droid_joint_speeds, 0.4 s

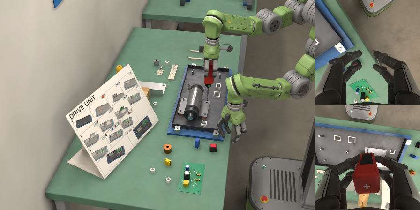R joints -40 21 53 38 122 145 64, 491 139 206, 1 -1 -100, -14 99 -1, 32, tips 19 -25 145, 18 24 145, -18 26 145, -18 -25 146. L joints 36 -14 37 90 121 147 52, 369 404 77, 0 0 -100, -84 55 -1, 27, tips 18 22 146, 18 -21 146, -18 -22 146, -18 22 146. Torso joints 814. Base. Camera 384 1751 1246, 17 -78 -61, -98 -20 -2

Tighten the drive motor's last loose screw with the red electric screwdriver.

[0.00, 0.01, 0.00, 0.00, 0.00, 0.00, 0.01, 0.86, 0.000, 0.000, 0.000, 0.000, 0.000, 0.000, 0.000, 0.000, 0.000, 0.000, 0.000, 0.000, 0.00, 0.00, 0.00, 0.00, 0.00, 0.00, 0.00, 0.79, 0.000, 0.000, 0.000, 0.000, 0.000, 0.000, 0.000, 0.000, 0.000, 0.000, 0.000, 0.000, 0.000, 0.000, 0.000, 0.000]
